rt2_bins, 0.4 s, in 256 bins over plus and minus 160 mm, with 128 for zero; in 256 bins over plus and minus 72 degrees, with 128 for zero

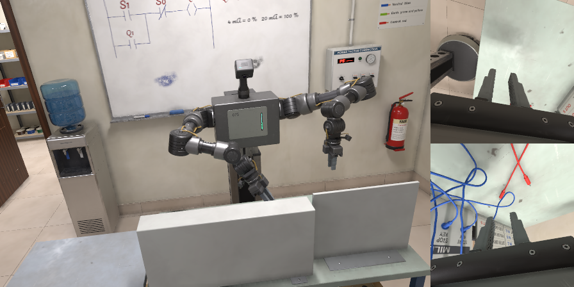R 556 16 157, 26 52 -82, -89 45 0, 28. L 400 360 211, 0 0 -100, 100 0 0, 24. Base. Camera 1724 -261 960, -92 4 -39, 8 99 -9

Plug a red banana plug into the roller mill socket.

0 99 177 72 130 127 161 189 128 128 128 128 128 128 198 128 128 128
